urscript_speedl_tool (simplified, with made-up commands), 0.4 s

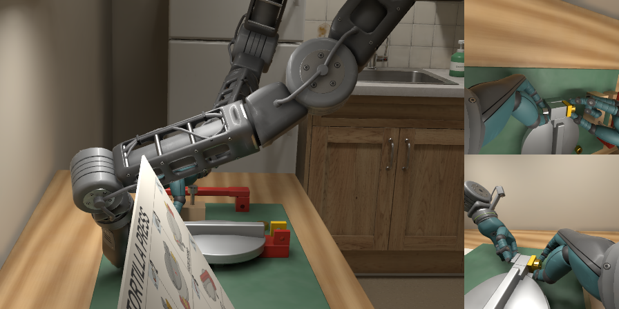R -118 447 1201, -2 74 -67, -99 -10 -8, 10, tips 15 28 124, 16 62 125, 6 44 71, -10 40 63. L -116 450 1118, 62 30 73, 41 -91 3, 6, tips 15 -31 124, 16 -60 125, 6 -44 72, -10 -40 63. Base. Camera 496, 1 25 97, 100 -4 0

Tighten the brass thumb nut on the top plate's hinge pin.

right: speedl(in_tool([0.000, 0.003, 0.003, 0.50, 0.00, 0.46]), a=5)
right: rq_move(255)
right: set_thumb([0.000, 0.000, 0.000])
right: set_index([0.000, 0.000, 0.000])
right: set_middle([0.000, 0.000, -0.007])
right: set_ring([0.000, 0.000, -0.007])
left: speedl(in_tool([0.002, 0.001, 0.002, 0.50, -0.01, 0.43]), a=5)
left: rq_move(255)
left: set_thumb([0.000, 0.000, 0.000])
left: set_index([0.000, 0.000, 0.000])
left: set_middle([0.000, -0.001, -0.011])
left: set_ring([0.000, 0.000, -0.011])
set_base([0.000, 0.000, 0.000])
